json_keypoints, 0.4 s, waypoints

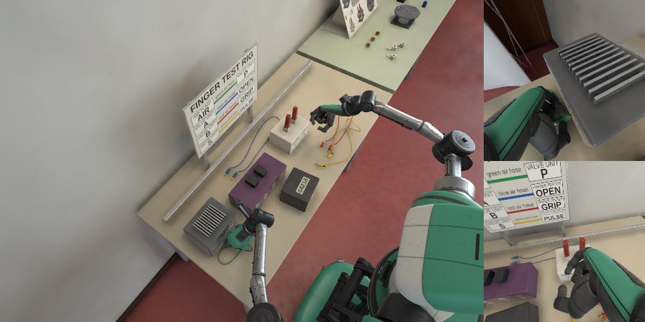R 551 -377 238, 16 62 -77, 90 -41 -15, 11, tips 17 29 106, 17 66 108, 6 43 74, -10 40 66, -22 39 59. L 604 121 35, 38 -20 -90, -10 -98 17, 0, tips 14 -36 105, 18 -58 109, 6 -45 63, -10 -43 56, -22 -42 51. Base. Camera 305 372 1185, 35 -40 -85, -80 -60 -5
{"right": {"points": [531.6, -452.2, 329.7, 536.6, -370.9, 240.2, 564.5, -383.8, 235.5], "thumb": [17.4, 28.7, 106.4], "index": [17.4, 66.1, 107.9], "middle": [6.4, 43.5, 74.3], "ring": [-9.8, 40.2, 66.1], "little": [-21.6, 39.2, 59.3]}, "left": {"points": [558.8, 145.0, 143.9, 603.4, 111.4, 37.2, 605.4, 131.2, 33.7], "thumb": [14.0, -36.3, 105.0], "index": [18.1, -58.2, 108.8], "middle": [6.4, -44.8, 62.9], "ring": [-10.1, -43.3, 55.9], "little": [-21.6, -41.9, 51.0]}, "base": [0.0, 0.0, 0.000]}

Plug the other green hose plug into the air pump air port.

{"right": {"points": [534.0, -453.0, 328.1, 538.7, -371.7, 238.6, 566.7, -384.6, 233.8], "thumb": [17.4, 27.9, 106.4], "index": [17.3, 66.6, 108.1], "middle": [6.4, 43.5, 74.4], "ring": [-9.9, 40.2, 66.5], "little": [-21.4, 39.1, 58.5]}, "left": {"points": [566.1, 164.9, 140.9, 610.6, 108.4, 44.3, 612.8, 126.8, 36.6], "thumb": [21.2, -58.9, 89.9], "index": [24.3, -34.4, 90.3], "ring": [-10.2, -42.9, 55.9], "little": [-21.0, -41.0, 51.5]}, "base": [0.0, -0.1, 0.000]}
